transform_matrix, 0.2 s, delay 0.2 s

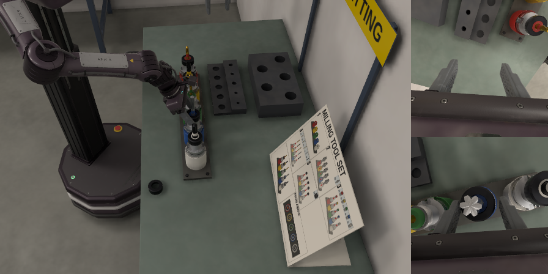R 566 -36 156, 41 21 -89, 45 -89 0, 59. L 454 358 316, 0 0 -100, -66 -75 0, 65. Base. Camera 1076 -816 1174, -32 55 -78, 87 49 -1
right matrix: 0.796 0.447 0.408 0.566 0.397 -0.895 0.205 -0.036 0.457 -0.001 -0.890 0.156; gripper: 0.059
left matrix: 0.754 -0.657 0.003 0.454 -0.657 -0.754 0.002 0.358 0.001 -0.003 -1.000 0.316; gripper: 0.065
base: 0.000 0.000 0.000

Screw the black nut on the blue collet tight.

right matrix: 0.359 0.915 0.187 0.567 0.812 -0.404 0.421 -0.036 0.461 0.001 -0.888 0.156
left matrix: 0.755 -0.656 0.002 0.454 -0.656 -0.755 0.001 0.361 0.001 -0.002 -1.000 0.316
